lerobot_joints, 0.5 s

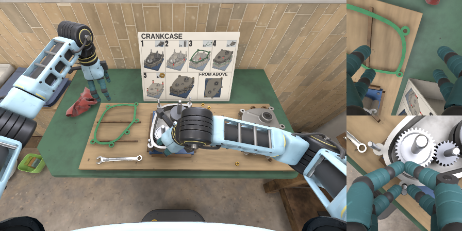R joints 47 27 -71 129 -140 92 -49, 359 16 121, 29 28 -91, 70 -71 1, 0, tips 19 -6 131, 19 7 130, -19 11 131, -19 -11 131. L joints 61 33 -46 69 -124 104 35, 580 281 140, 0 0 -100, 97 23 1, 85, tips 18 51 131, 19 -51 131, -19 -50 131, -19 51 131. Torso joints 787. Base. Head 0 55. Camera 126 1 606, 57 0 -82, 0 -100 0
{"right_j1.pos": 46.6, "right_j2.pos": 27.4, "right_j3.pos": -71.1, "right_j4.pos": 128.9, "right_j5.pos": -140.1, "right_j6.pos": 92.0, "right_j7.pos": -48.9, "right_grip.pos": 0, "right_thumb_x.pos": 18.6, "right_thumb_y.pos": -6.5, "right_thumb_z.pos": 130.5, "right_index_x.pos": 18.6, "right_index_y.pos": 6.8, "right_index_z.pos": 130.4, "right_middle_x.pos": -18.6, "right_middle_y.pos": 10.8, "right_middle_z.pos": 131.0, "right_ring_x.pos": -18.6, "right_ring_y.pos": -11.1, "right_ring_z.pos": 130.7, "left_j1.pos": 60.6, "left_j2.pos": 33.2, "left_j3.pos": -45.6, "left_j4.pos": 68.8, "left_j5.pos": -123.7, "left_j6.pos": 103.5, "left_j7.pos": 34.9, "left_grip.pos": 76, "left_thumb_x.pos": 18.4, "left_thumb_y.pos": 50.6, "left_thumb_z.pos": 131.4, "left_index_x.pos": 18.6, "left_index_y.pos": -50.6, "left_index_z.pos": 131.0, "left_middle_x.pos": -18.6, "left_middle_y.pos": -50.1, "left_middle_z.pos": 131.1, "left_ring_x.pos": -18.6, "left_ring_y.pos": 50.5, "left_ring_z.pos": 131.4, "t1.pos": 787.2, "forward.pos": 0.0, "left.pos": 0.0, "turn_left.pos": 0.0, "pan.pos": 0.0, "tilt.pos": 55.1}

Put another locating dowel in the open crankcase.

{"right_j1.pos": 45.4, "right_j2.pos": 28.0, "right_j3.pos": -72.7, "right_j4.pos": 127.5, "right_j5.pos": -142.1, "right_j6.pos": 89.4, "right_j7.pos": -49.5, "right_grip.pos": 0, "right_thumb_x.pos": 18.6, "right_thumb_y.pos": -5.3, "right_thumb_z.pos": 129.2, "right_index_x.pos": 18.6, "right_index_y.pos": 4.0, "right_index_z.pos": 129.0, "right_middle_x.pos": -18.6, "right_middle_y.pos": 6.4, "right_middle_z.pos": 129.2, "right_ring_x.pos": -18.6, "right_ring_y.pos": -6.8, "right_ring_z.pos": 129.0, "left_j1.pos": 60.6, "left_j2.pos": 33.2, "left_j3.pos": -45.6, "left_j4.pos": 68.7, "left_j5.pos": -123.7, "left_j6.pos": 103.5, "left_j7.pos": 34.9, "left_grip.pos": 76, "left_thumb_x.pos": 18.4, "left_thumb_y.pos": 49.9, "left_thumb_z.pos": 131.3, "left_index_x.pos": 18.6, "left_index_y.pos": -49.8, "left_index_z.pos": 130.8, "left_middle_x.pos": -18.6, "left_middle_y.pos": -49.6, "left_middle_z.pos": 131.1, "left_ring_x.pos": -18.6, "left_ring_y.pos": 50.5, "left_ring_z.pos": 131.3, "t1.pos": 787.2, "forward.pos": 0.0, "left.pos": -0.2, "turn_left.pos": 0.0, "pan.pos": 0.1, "tilt.pos": 55.1}
